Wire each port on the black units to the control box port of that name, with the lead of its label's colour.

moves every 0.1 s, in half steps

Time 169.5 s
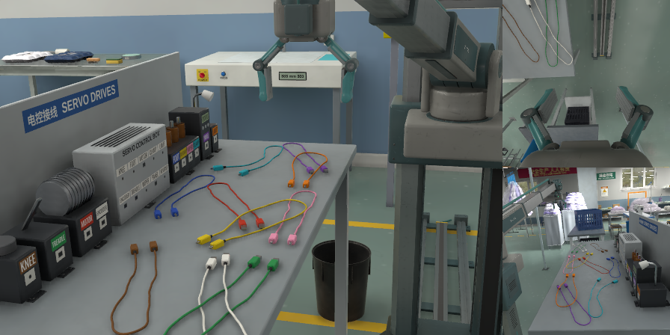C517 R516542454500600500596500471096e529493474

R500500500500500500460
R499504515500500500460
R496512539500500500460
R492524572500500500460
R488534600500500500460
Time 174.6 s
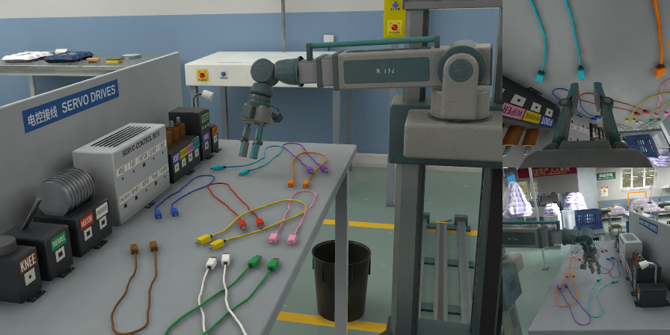C517 R494620667476593471576500435026e531566675

R482534504
R482548502
R486554502
R492548501
R496538501
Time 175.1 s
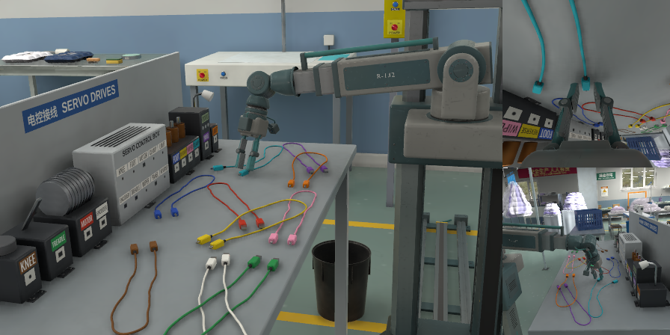C517 R491629667476593471576500436026e528573675

hold
R500510500
hold
R500502500500500500474
hold
R500500500
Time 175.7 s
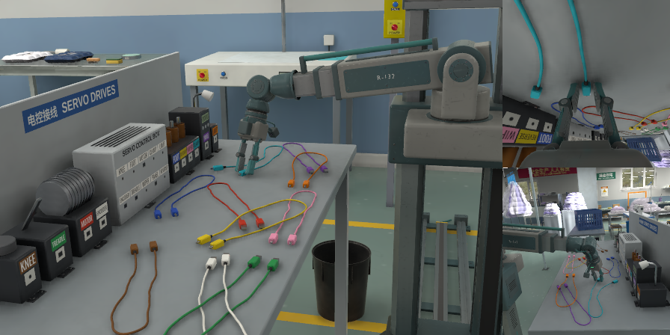C517 R491631667476593471576500436026e528575675

hold
hold
hold
hold
hold
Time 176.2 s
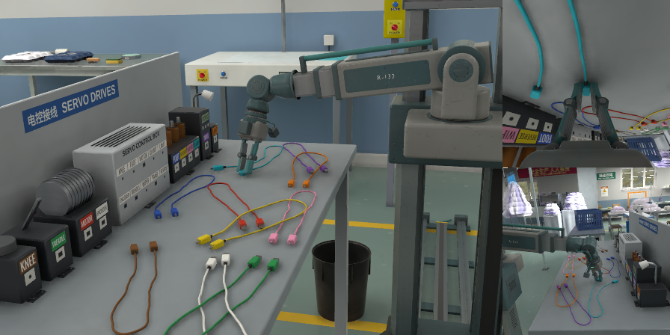C517 R491631667476593471576500436014e528575675

R500478500
R499458503500504500500
R496442508500516500500
R490440514500528500500
R485450519500540500500
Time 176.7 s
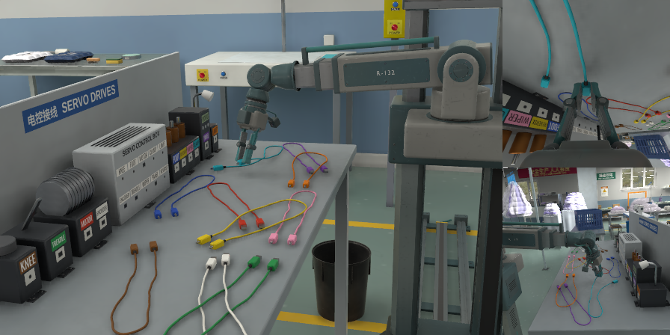C517 R490622669473593474570500429014e529569675

R480462523500546500500
R479474526500548500500
R476480529500550500500
R474486531500550500500
R473490532500550500500
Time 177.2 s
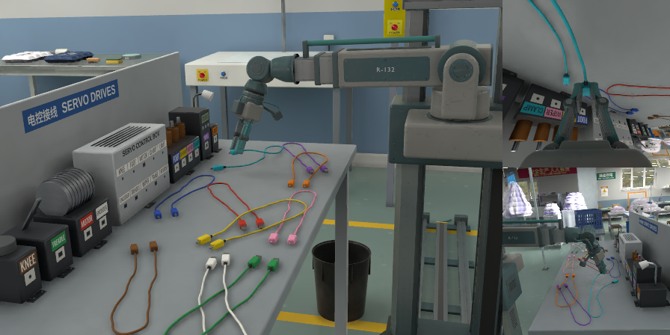C517 R486617674466593484542500409014e528564675

R473494532500550500500
R473496532501550502500
R473498532501550502500
R471500533500550500500
R470502531500550500500
